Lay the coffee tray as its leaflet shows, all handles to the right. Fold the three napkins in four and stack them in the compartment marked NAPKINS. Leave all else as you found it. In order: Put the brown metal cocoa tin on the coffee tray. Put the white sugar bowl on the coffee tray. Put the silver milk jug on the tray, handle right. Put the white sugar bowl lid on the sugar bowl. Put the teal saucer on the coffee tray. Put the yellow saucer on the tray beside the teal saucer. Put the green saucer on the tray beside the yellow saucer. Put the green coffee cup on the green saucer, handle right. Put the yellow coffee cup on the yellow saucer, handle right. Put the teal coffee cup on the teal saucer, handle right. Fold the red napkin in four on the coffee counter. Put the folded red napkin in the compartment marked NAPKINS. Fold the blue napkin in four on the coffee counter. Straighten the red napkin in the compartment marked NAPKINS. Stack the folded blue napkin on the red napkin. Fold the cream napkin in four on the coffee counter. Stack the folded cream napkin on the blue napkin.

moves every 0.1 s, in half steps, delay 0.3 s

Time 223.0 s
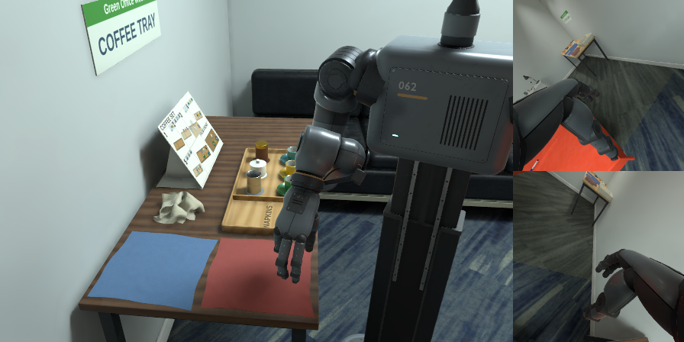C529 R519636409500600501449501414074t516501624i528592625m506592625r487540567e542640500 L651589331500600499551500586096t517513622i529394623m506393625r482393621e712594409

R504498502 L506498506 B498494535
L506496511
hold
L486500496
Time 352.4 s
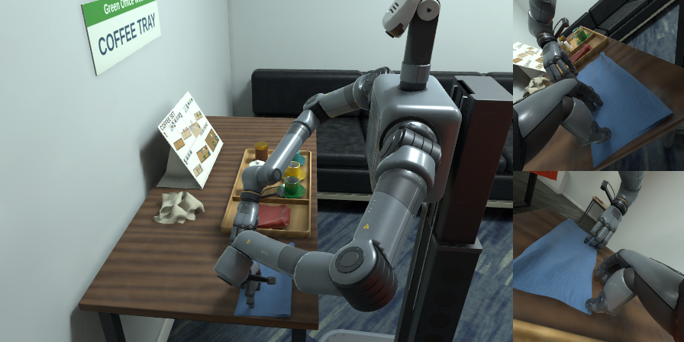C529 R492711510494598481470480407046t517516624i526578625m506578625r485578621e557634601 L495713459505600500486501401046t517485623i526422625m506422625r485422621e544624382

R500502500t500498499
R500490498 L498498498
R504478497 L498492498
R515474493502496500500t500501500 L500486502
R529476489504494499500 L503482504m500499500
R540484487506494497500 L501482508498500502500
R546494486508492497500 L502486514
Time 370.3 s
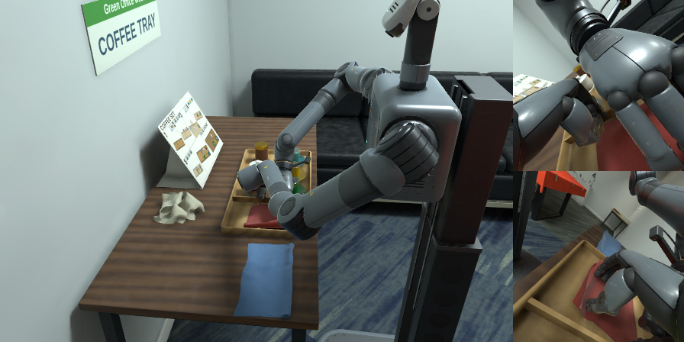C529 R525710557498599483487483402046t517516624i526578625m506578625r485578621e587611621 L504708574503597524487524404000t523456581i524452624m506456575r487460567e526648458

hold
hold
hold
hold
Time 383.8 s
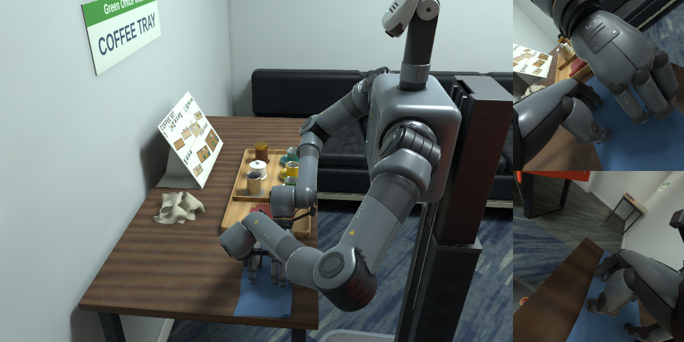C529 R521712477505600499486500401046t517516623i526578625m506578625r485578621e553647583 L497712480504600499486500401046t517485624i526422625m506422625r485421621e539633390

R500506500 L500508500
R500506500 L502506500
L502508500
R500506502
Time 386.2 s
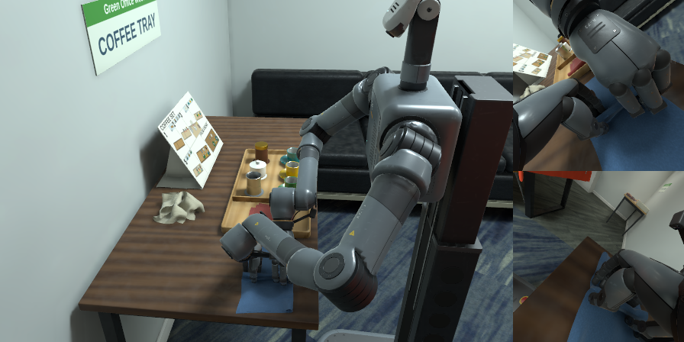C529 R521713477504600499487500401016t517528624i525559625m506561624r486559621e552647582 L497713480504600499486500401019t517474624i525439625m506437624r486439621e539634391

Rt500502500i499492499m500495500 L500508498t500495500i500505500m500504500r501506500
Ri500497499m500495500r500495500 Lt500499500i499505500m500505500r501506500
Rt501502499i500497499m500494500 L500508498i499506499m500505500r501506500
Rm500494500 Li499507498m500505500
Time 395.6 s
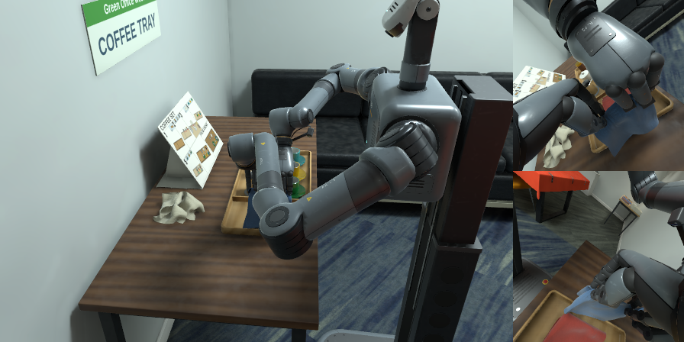C529 R524672528505600500486500401000t515535624i524551625m506550625r487548621e578611619 L500672531505600499486500401000t517464623i524448625m506446624r487453621e515630421

R505506528 L505504528
R504506526 L502506526500500502500
R502506524e515476507 L502506524
R504508522e511478504 L504508522
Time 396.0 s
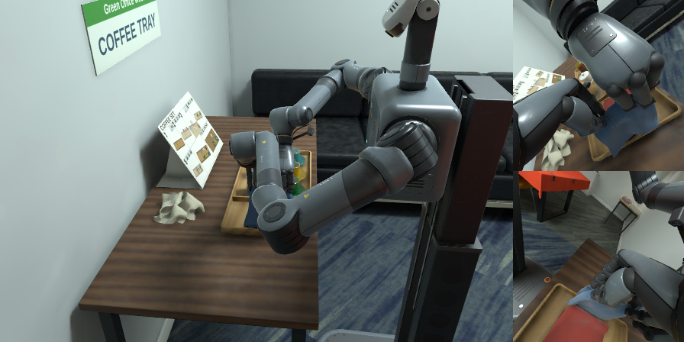C529 R525673533505600500486500401000t515535624i524551625m506550625r487548621e583608621 L501673537505600499486500401000t517464623i524448625m506446624r487453621e514631426

R503510520500500500500e515492504 L503510520
R503514518e513498502 L503512518
R503516516 L503516516
R503518516 L503518516
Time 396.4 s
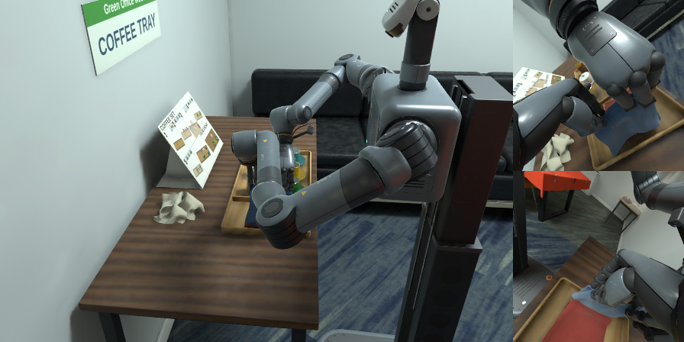C529 R526675539505600500486500401000t515535624i524551625m506550625r487548621e586604622 L502675542504600499486500401000t517464623i524448625m506446624r487453621e513632431

R503520516 L502520514
R503520516 L502520514
R503520516 L503520516
R501522518 L501522518
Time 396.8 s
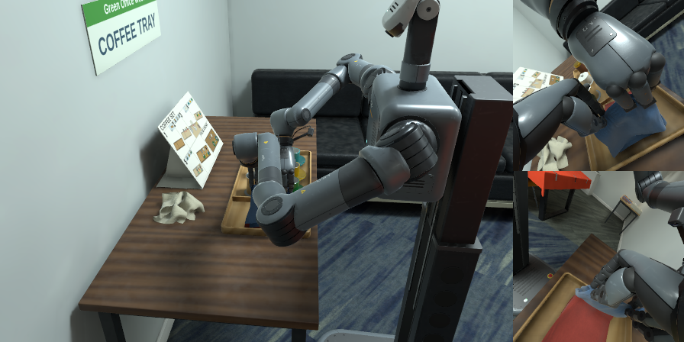C529 R526678542505600499486500401000t515535624i524551625m506550625r487548621e588604622 L502679545504600499486500401000t517464623i524448625m506446624r487453621e513633435

R501524518 L503524520
R503526520 L503526520
R504528522 L503528520
R504530522 L502528522
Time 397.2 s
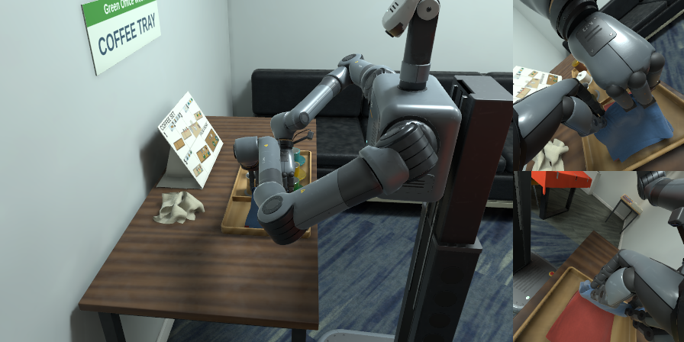C529 R527683546505600499486500401000t515535624i524551625m506550625r487548621e589604622 L503683549504600499486500401000t517464623i524448625m506446624r487453621e514635438

R504528522 L504528524
R504528522 L504528522
R504530522 L504530522
R503530520 L504530522
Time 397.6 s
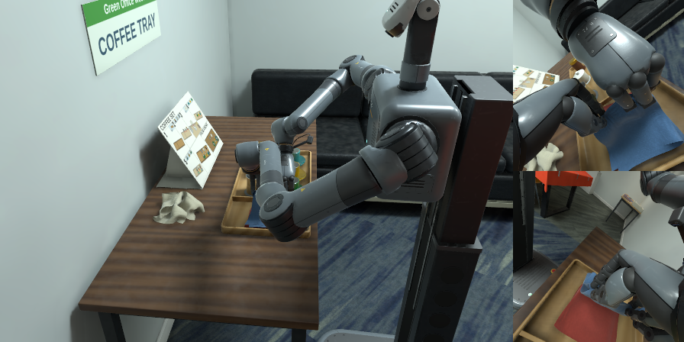C529 R527690551505600499486500401000t515535624i524551625m506550625r487548621e591605622 L504690554504600499486500401000t517464623i524448625m506446624r487453621e515637443

R504528522 L501528520
R503526520 L501526520
R503524518 L503524518
R503522516 L503522516
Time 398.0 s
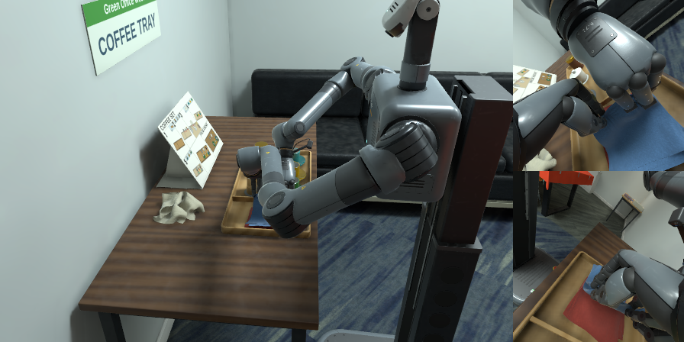C529 R528696556505600499486500401000t515535624i524551625m506550625r487548621e592607622 L504696559504600499486500401000t517464623i524448625m506446624r487453621e517639449

R502520514 L502520514
R502516512 L502516512
R500512510 L502512510
R501508508 L499508506500498500500
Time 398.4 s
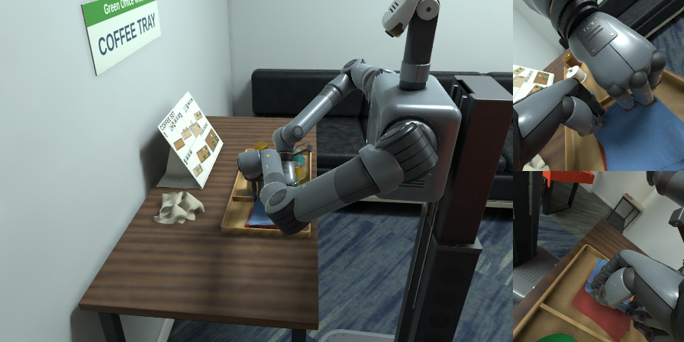C529 R529702560505600499486500401000t515535624i524551625m506550625r487548621e593609622 L505702563504600499486500401000t517464623i524448625m506446624r487453621e519640454

R501506504 L501504504
L500502502
hold
hold
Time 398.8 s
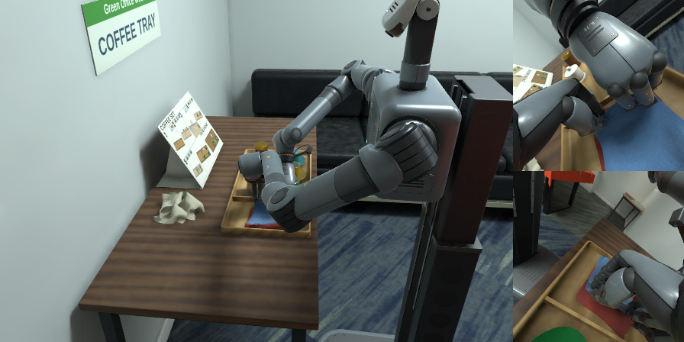C529 R529704562505600499486500401000t515535624i524551625m506550625r487548621e593610622 L505704565504600499487500401000t517464623i524448625m506446624r487453621e520641457

hold
Rt502506498i500499499m500502499r500505500 Lt500495498i500502499m500498499r500495501
Rt502497500i501511501m500511500r499511500 Lt500504500i501491500m500490500r499489501
Rt501490500i501512499m500514499r498519500 Lt499511500i502484500m500487500r498477502
Rt501488501i502517500m500513500r499514500 Lt499513501i502482501m500488501r498482501
Rt500492500i501511500m500510500r499509500 Lt500508501i501489500r499490499
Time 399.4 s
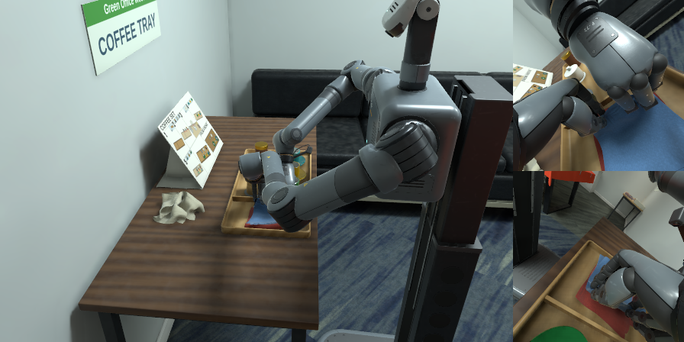C529 R529704562505600500486500401000t516535623i524552625m506552625r487550621e593610622 L505704565504600499487500401001t518464623i524448625m506445624r487450621e520641457

Rr500505500 Lt500503500i500496499
Li500500499m500499500
hold
hold
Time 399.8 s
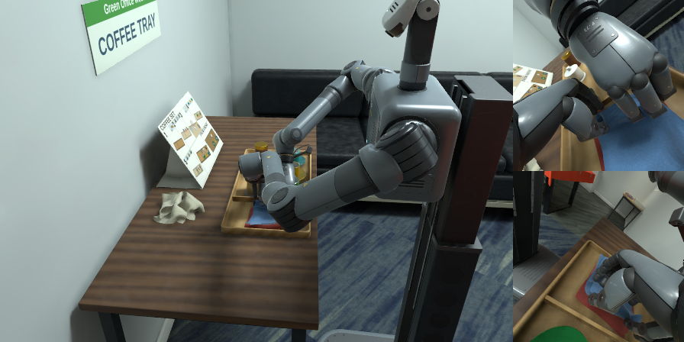C529 R529704562505600500486500401027t517525624i525568625m506568624r486567621e593610622 L505704565504600499487500401028t517475624i526431625m506432625r485431622e520641457

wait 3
R500500502 L500500502
R501500504 L501500504
R501500506 L501500504
R501500506 L501500504
R501500504 L503500506
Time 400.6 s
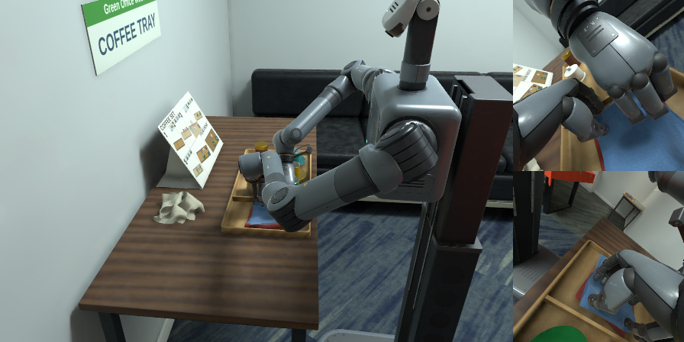C529 R529704562505600500486500401028t517524623i526569625m506569624r485569621e593610622 L505704565504600499487500401028t517475623i526431624m506431625r485431621e520641457

R501500504
L500500502
hold
hold
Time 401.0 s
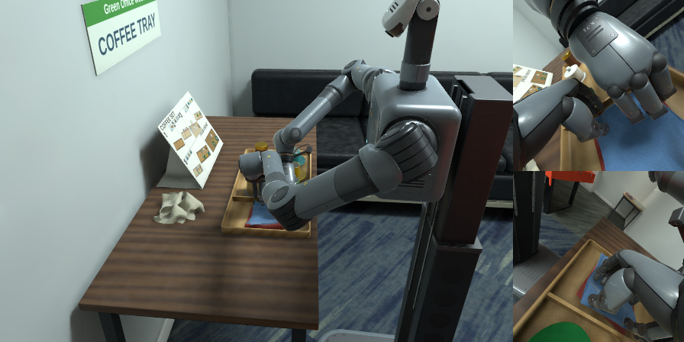C529 R529704563504600500486500401028t517524623i526569625m506569624r485569621e593610622 L505704566504600499487500401028t517475623i526431624m506431625r485431621e521641458

hold
R502492498 L500486500
R502484500 L500474500
R500476500 L502462500e485482494
R500472500 L500456500
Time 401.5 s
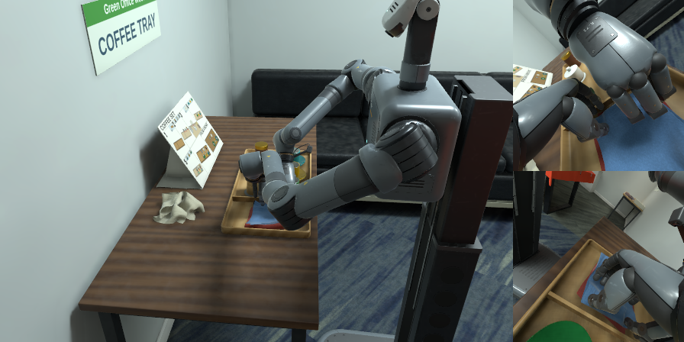C529 R529704563505600500486500401028t517524623i526569625m506569624r485569621e593609622 L505704567504600499487500401028t517475623i526431624m506431625r485431621e521641459

R500468500498500500500 L490454492500496500500
R500468500 L483460483500492500500
R498468498500502500500 L473470474500486500500
R493468497500506500500 L468480467500484498500
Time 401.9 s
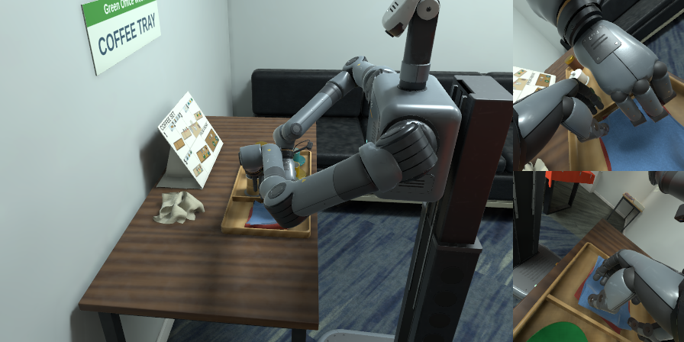C529 R529700563504600500486500401028t517524623i526569625m506569624r485569621e594606623 L505697567504600499487500401028t517475623i526431624m506431625r485431621e518638457

R489470496500514500500 L468484465500482498500
R489474494500522500500 L466484465500482500500
R486476492500524500500 L466484465500482500500
R488478492500522500500 L468486467500482500500
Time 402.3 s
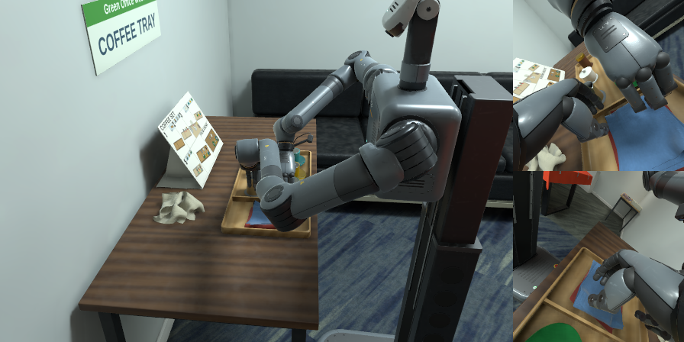C529 R528692563504600499484499401028t517524623i526569625m506569624r485569621e596601623 L500690561504600500496500400028t517475623i526431624m506431625r485431621e516636451

R488480492500520500500 L468486469500482500500
R489484494500518500500 L468486469500484500500
R491486495500514500500 L475490474500488500500
R493490497500510500500 L483492483500492500500
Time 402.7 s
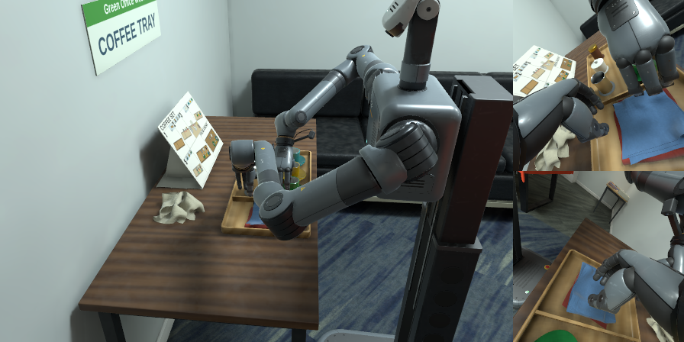C529 R526687562504600498468500405028t517524623i526569625m506569624r485569621e597596623 L492686554505600501510500401028t517475623i526431624m506431625r485431621e515636443

R496494499 L490494492498494500500
R500498498500502500500 L498498498
L500500500500500500500
hold
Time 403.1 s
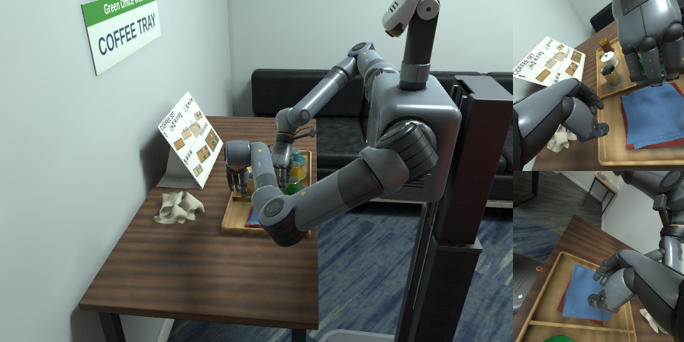C529 R524684560504600498457500410028t517524623i526569625m506569624r485569621e598594623 L487684548504600501520500402028t517475623i526431624m506431625r485431621e515636438

R498500500
R490498504500506500500 L493500495500498500500
R479494510500514500500 L484500489500494500500
R468492514500520500500 L475500484500490500500
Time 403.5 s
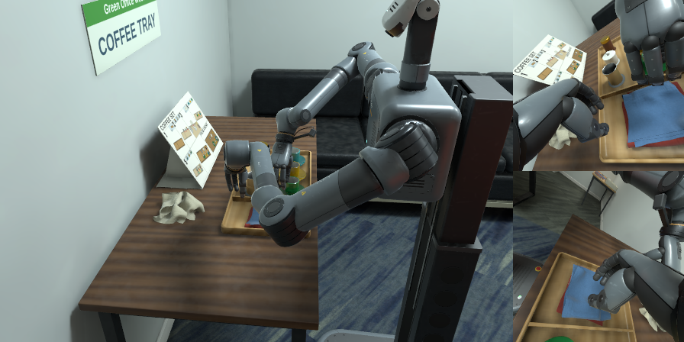C529 R524684560504600498457500410028t517524623i526569625m506569624r485569621e598594623 L486684548504600501521500402028t517475623i526431624m506431625r485431621e515636438

R460490515500526500500 L470500479500490500500
R452488518500532500500 L463500474500488500500
R447486521500534500500e488500500 L456500471500484500500
R445486524500534500500e488508500 L454500469500482500500
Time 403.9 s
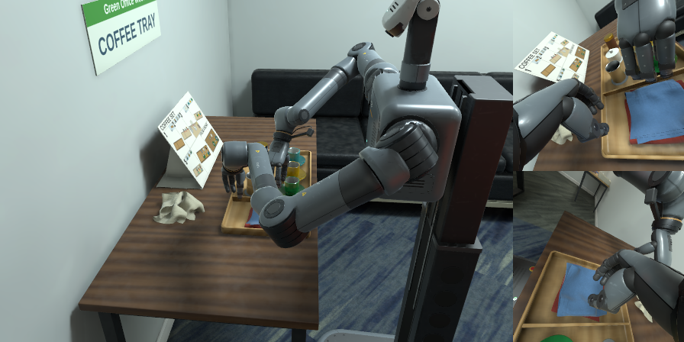C529 R519683562504600498448500414028t517524623i526569625m506569624r485569621e597595623 L483684546504600501525500403028t517475623i526431624m506431625r485431621e515636437

R445488524500536502500e490514500 L454500467500484500500
R447492521500536502500 L454500469500484500500
R447492521500534502500 L453500472500482500500
R445494522500536502500 L451504474500482500500
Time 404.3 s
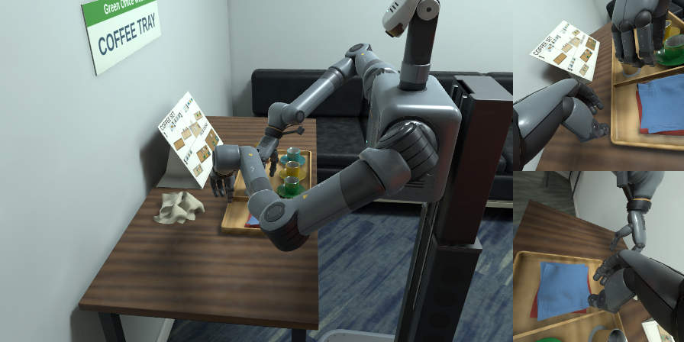C529 R508680567503600496429500430028t517524623i526569625m506569624r485569621e595596623 L474684539504600502536500407028t517475623i526431624m506431625r485431621e515636434

R443496522500536502500 L450504478500482502500
R441502522499536504500 L448504483503482504500
R441504522499534504500 L447506489503482504500
R441508522501534504500 L446510495503482504500
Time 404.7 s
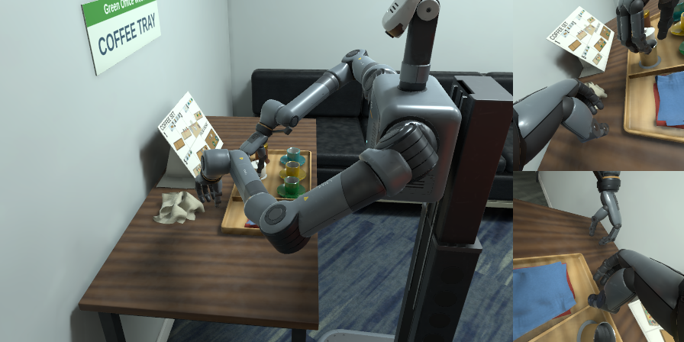C529 R496678572502600496412499452028t517524623i526569625m506569624r485569621e592601623 L463684533505600502548500412028t517475623i526431624m506431625r485431621e515635432

R439510523501536506500 L445510499505482503500
R439512523499536506500 L448510503505482505500
R441512520499534506500 L452510504505482505500
R448510517501530506500 L459508507505484503500
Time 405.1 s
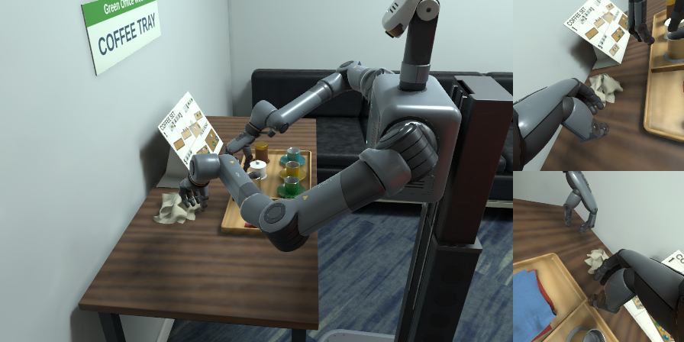C529 R482679577498600495403497476028t517524623i526569625m506569624r485569621e587611621 L452686530502600504560502420028t517475623i526431624m506431625r485431621e515635434

R456510516501526504500 L465506506503488504500
R466508512501520504500 L474504502503492504500
R475506508501514504500 L482504503502494502500
R489502504500508502500 L490502502500496502500
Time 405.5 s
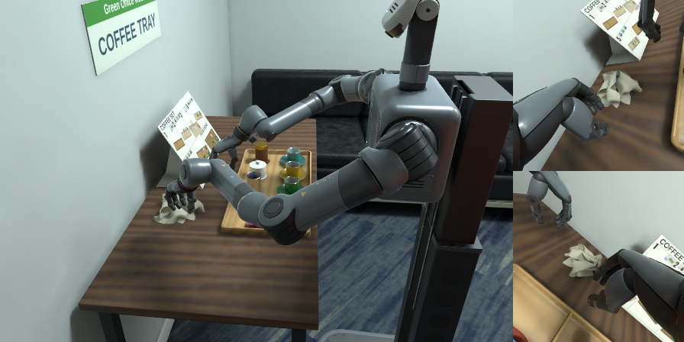C529 R469681581493600496400493502028t517524623i526569625m506569624r485569621e580623617 L441688531499600508569507428028t517475623i526431624m506431625r485431621e515636440

L498500500
hold
hold
R500500500
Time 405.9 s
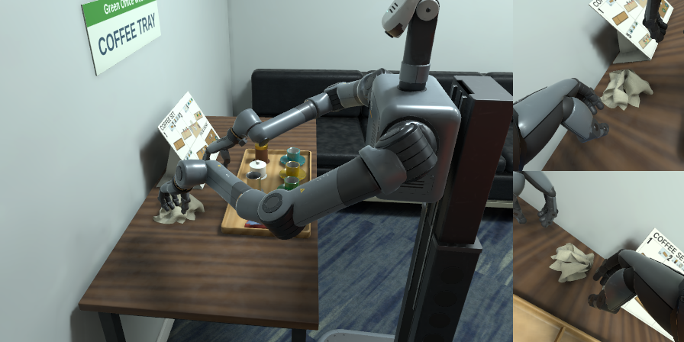C529 R464683583491600497401491514028t517524623i526569625m506569624r485569621e576627614 L436689532497600509573509432028t517475623i526431624m506431625r485431621e514635444

hold
R500498500e498500502 L500498500e495500495
Re499506504 Le493506493
R500498500e501510506 Le495514493
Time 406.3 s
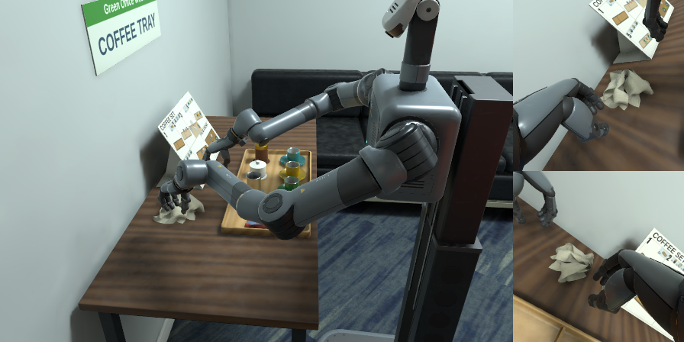C529 R464683583491600497401491514028t517524623i526569625m506569624r485569621e577627614 L436689532497600509573509432028t517475623i526431624m506431625r485431621e515636444

Re499514506 Le495520493
R500498500e499516506 Le495522493
Re499518506 Le495524493
Re499520506 Le493524493
